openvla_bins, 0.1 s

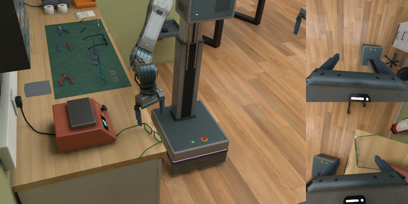R -8 63 1373, 8 85 52, -78 38 -50, 110. L 778 -365 1652, -1 79 62, -95 18 -25, 110. Camera 1004, 1 -79 -62

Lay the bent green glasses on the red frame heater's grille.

128 128 129 128 128 127 255 128 128 128 128 128 128 255
